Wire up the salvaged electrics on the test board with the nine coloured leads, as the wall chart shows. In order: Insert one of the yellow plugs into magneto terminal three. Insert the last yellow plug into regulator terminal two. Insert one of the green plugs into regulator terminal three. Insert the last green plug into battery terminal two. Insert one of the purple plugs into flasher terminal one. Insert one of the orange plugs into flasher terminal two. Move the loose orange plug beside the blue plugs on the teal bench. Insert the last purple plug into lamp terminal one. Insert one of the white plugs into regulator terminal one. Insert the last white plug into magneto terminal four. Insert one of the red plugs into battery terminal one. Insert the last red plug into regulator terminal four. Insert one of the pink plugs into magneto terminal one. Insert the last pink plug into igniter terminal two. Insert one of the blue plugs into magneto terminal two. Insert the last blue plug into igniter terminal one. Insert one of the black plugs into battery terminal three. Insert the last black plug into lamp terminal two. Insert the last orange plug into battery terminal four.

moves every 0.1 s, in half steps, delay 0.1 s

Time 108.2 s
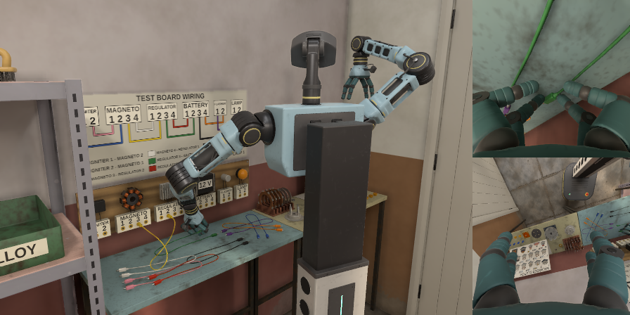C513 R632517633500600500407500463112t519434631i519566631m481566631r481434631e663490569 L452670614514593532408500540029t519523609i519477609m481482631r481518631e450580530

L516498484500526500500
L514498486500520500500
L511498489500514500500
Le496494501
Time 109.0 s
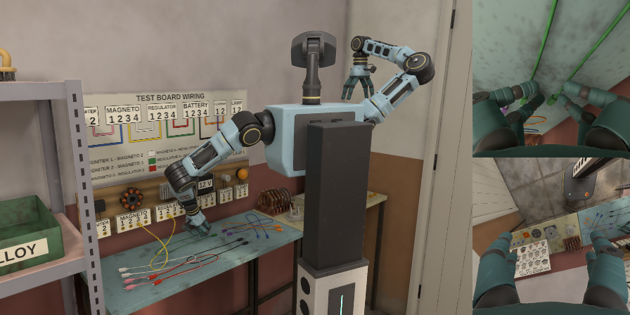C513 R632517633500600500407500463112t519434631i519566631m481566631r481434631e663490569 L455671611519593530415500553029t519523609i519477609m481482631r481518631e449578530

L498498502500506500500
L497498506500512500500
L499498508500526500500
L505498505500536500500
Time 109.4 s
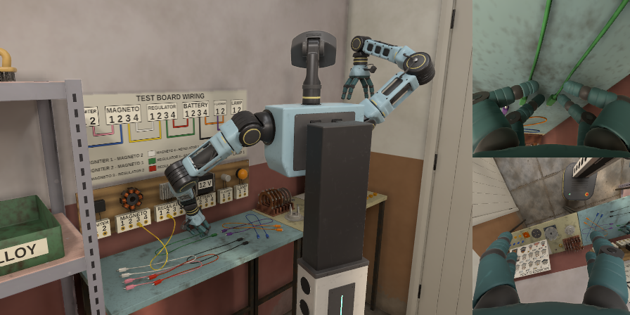C513 R632517633500600500407500463112t519434631i519566631m481566631r481434631e663490569 L454671612520594529417500556029t519523609i519477609m481482631r481518631e449579531

L508498499502544502500
L511500491502542502500
L512498487500532500500
L510498487500518500500
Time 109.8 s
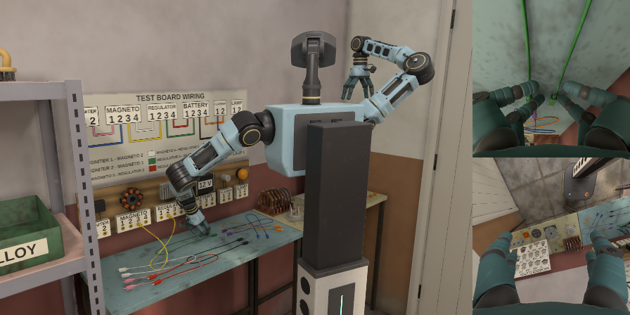C513 R632517633500600500407500463112t519434631i519566631m481566631r481434631e663490569 L456671612525594524432500573029t519523609i519477609m481482631r481518631e450579533

hold
L502500498
hold
hold
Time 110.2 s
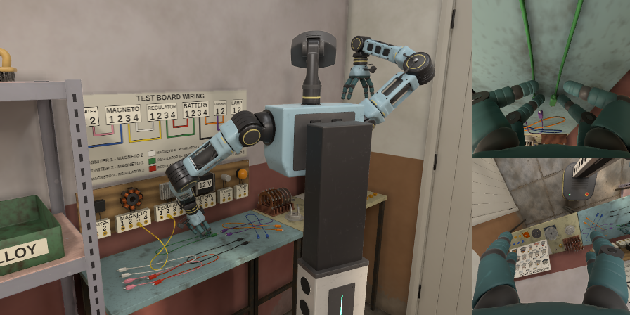C513 R632517633500600500407500463112t519434631i519566631m481566631r481434631e663490569 L456670611527594523436500577029t519523609i519477609m481482631r481518631e450579533

hold
hold
L502498502
L501498504
L503498506
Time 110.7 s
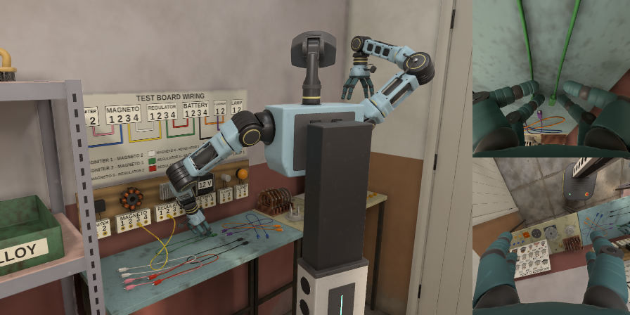C513 R632517633500600500407500463112t519434631i519566631m481566631r481434631e663490569 L456670611527594523436500577029t519523609i519477609m481482631r481518631e450579533

L505500507
L507500507500498500500
L507500505
hold
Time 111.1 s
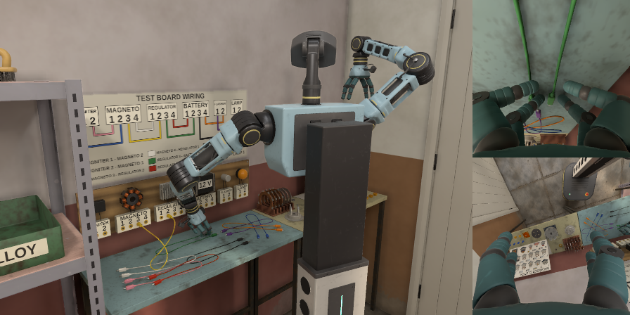C513 R632517633500600500407500463112t519434631i519566631m481566631r481434631e663490569 L457671613527594523435500576029t519523609i519477609m481482631r481518631e450580535

hold
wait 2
Lm500510500r500490500
hold
hold
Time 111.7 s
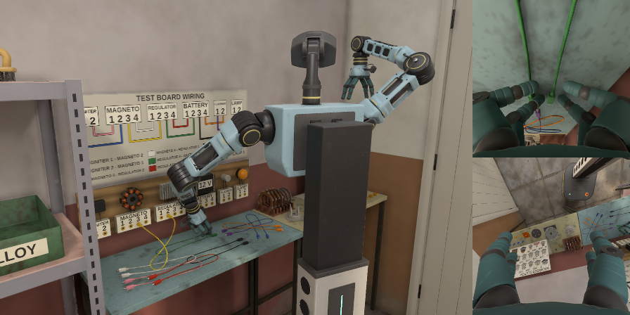C513 R632517633500600500407500463112t519434631i519566631m481566631r481434631e663490569 L458671613527594523435500576029t519523609i519477609m481485631r481515631e450580535

Lm500507500r500494500
Lm500510498r500490498
Lm500513497r500487496
Lm500515495r500484494
Lm500517493r500482492
Lm500518492
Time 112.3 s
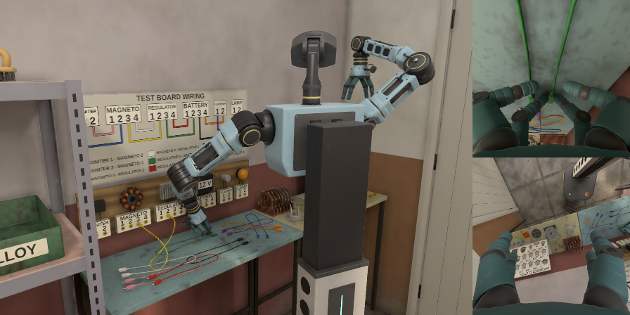C513 R632517633500600500407500463112t519434631i519566631m481566631r481434631e663490569 L458670613527594523435500576029t519523609i519477609m481489633r481512633e450580535

Lr500482492
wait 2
L502488496
L505472495500498500500
L505450489500484500500
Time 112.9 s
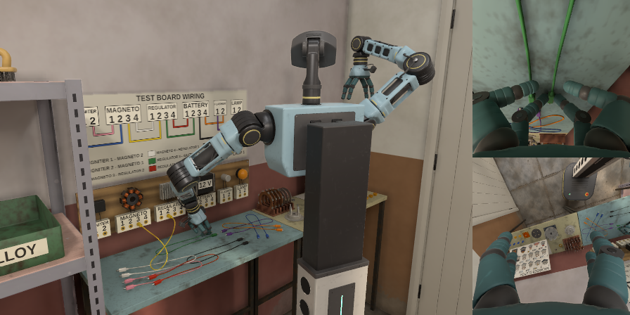C513 R632517633500600500407500463112t519434631i519566631m481566631r481434631e663490569 L458669613527594523435500576029t519523609i519477609m481489633r481511633e450579534

L506434485500466500500
L507426481500446500500
L507426481500432500500
L507432481500426498500
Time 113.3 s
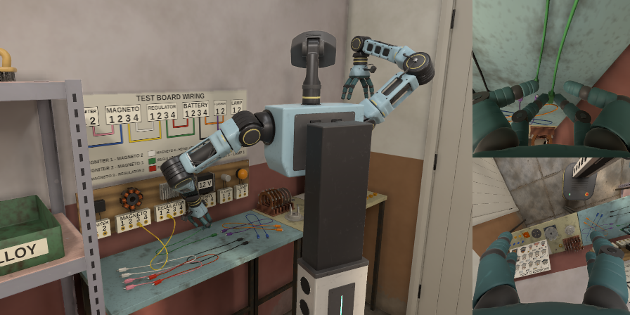C513 R632517633500600500407500463112t519434631i519566631m481566631r481434631e663490569 L458658610520594528419499558029t519523609i519477609m481489633r481511633e445573526

L506438483500422498500
L504444486500420498500
L504446488500420498500
L503448490502420498500
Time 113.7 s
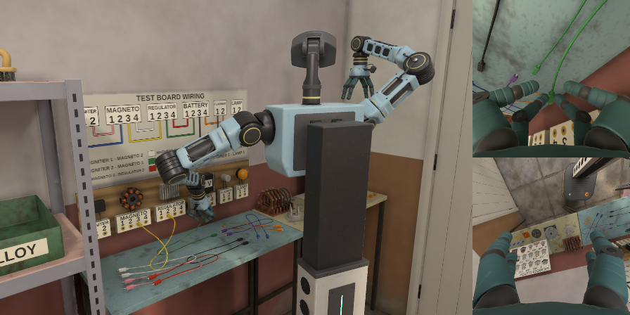C513 R632517633500600500407500463112t519434631i519566631m481566631r481434631e663490569 L459649608506594534402500519029t519523609i519477609m481489633r481512633e443567520

L502450488502420500500
L500452486502420500500
L498454482500418500500
L495456473500418498500
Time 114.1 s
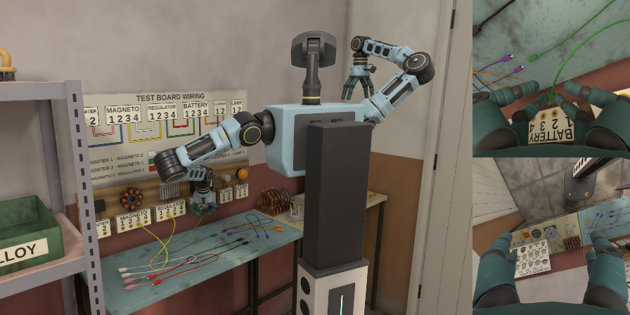C513 R632517633500600500407500463112t519434631i519566631m481566631r481434631e663490569 L458641606491594534403500476029t519523609i519477609m481489633r481512633e443566518

L492460465500420498500
L488470452500420500500
L481482441500426500500
L458502432500442500500
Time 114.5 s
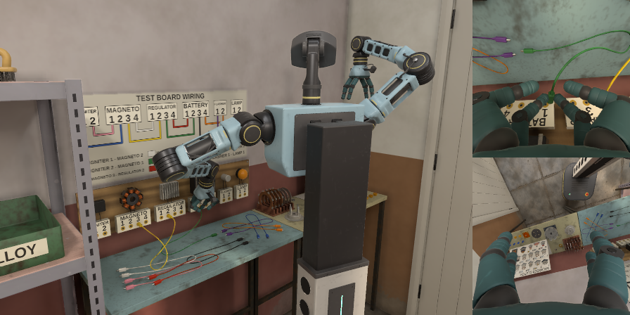C513 R632517633500600500407500463112t519434631i519566631m481566631r481434631e663490569 L457637601480594529419500441029t519523609i519477609m481489633r481512633e442565516

L434520433500464500500
L421532458
L419536488
L434530508
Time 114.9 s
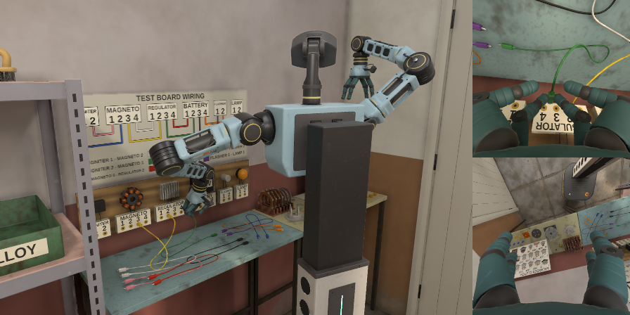C513 R632517633500600500407500463112t519434631i519566631m481566631r481434631e663490569 L445640592474594524433500426029t519523609i519477609m481489633r481511633e441558511

L454524514
L474514511
L487506504
hold
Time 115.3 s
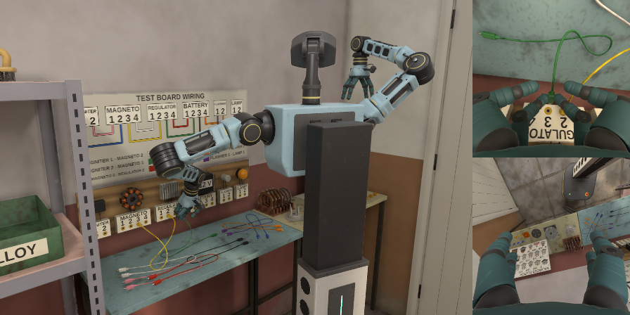C513 R632517633500600500407500463112t519434631i519566631m481566631r481434631e663490569 L439643594474594524433500426029t519523609i519477609m481489633r481511633e441560512

hold
hold
hold
L498496502
L495494505500502500500
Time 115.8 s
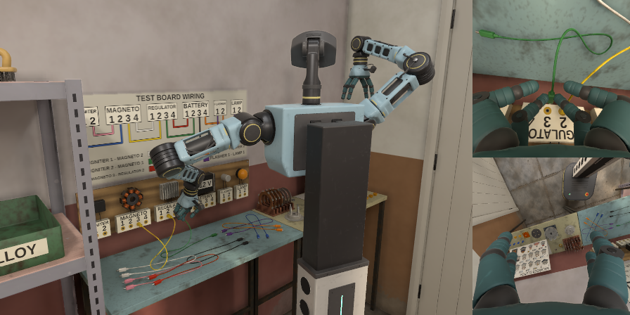C513 R632517633500600500407500463112t519434631i519566631m481566631r481434631e663490569 L439643594474594524433500426029t519523609i519477609m481489633r481511633e441560513

L491492509
L489492511500504500500
L488494513500504500500
L486494512500506500500
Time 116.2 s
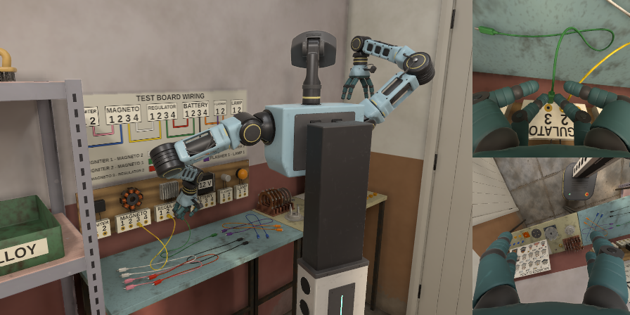C513 R632517633500600500407500463112t519434631i519566631m481566631r481434631e663490569 L437642596475594524432500427029t519523609i519477609m481489633r481511633e441561513

L488496513
L488496513
L488500513
L488500513
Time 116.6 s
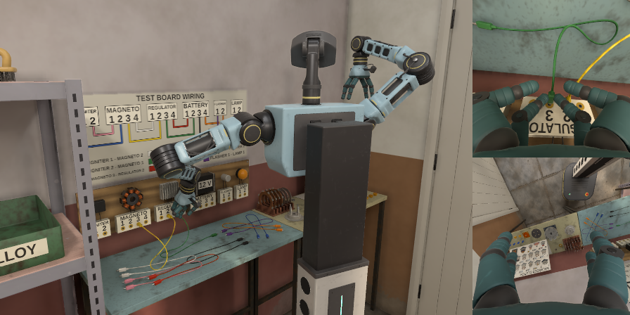C513 R632517633500600500407500463112t519434631i519566631m481566631r481434631e663490569 L435642598475594524430500428029t519523609i519477609m481489633r481511633e441562514

L490500513
L488500513
L488502513
L488502515
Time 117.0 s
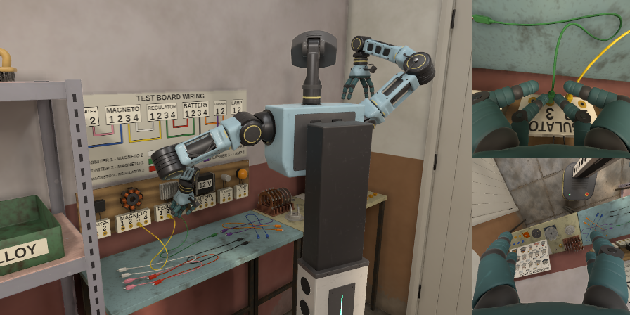C513 R632517633500600500407500463112t519434631i519566631m481566631r481434631e663490569 L434642600475594524430500428029t519523609i519477609m481489633r481511633e442563515

L488504515
L488504513
L488502513
hold
